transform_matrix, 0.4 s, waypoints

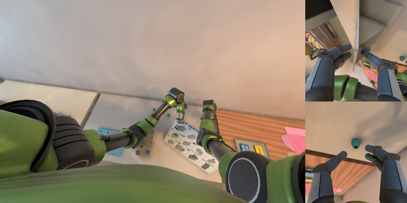R 519 -446 51, 11 -23 -97, 90 43 0, 43, tips 0 -31 145, 12 30 147, -12 29 146. L 393 -160 252, -61 -26 -75, 78 -39 -50, 22, tips 0 20 146, 12 -19 146, -12 -19 147. Base. Camera 101 9 974, 50 8 -86, 16 -99 0
right matrix: -0.413 0.904 0.111 0.519 0.874 0.428 -0.230 -0.446 -0.255 0.002 -0.967 0.051; gripper: 0.043; thumb: 0.000 -0.031 0.145; index: 0.012 0.030 0.147; middle: -0.012 0.029 0.146
left matrix: 0.164 0.777 -0.608 0.393 0.886 -0.387 -0.256 -0.160 -0.435 -0.496 -0.751 0.252; gripper: 0.022; thumb: 0.000 0.020 0.146; index: 0.012 -0.019 0.146; middle: -0.012 -0.019 0.147
base: 0.000 0.000 0.000

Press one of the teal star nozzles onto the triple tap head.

right matrix: -0.538 0.830 0.143 0.518 0.801 0.557 -0.220 -0.447 -0.262 -0.003 -0.965 0.046
left matrix: 0.164 0.777 -0.608 0.393 0.886 -0.387 -0.256 -0.160 -0.435 -0.497 -0.751 0.252
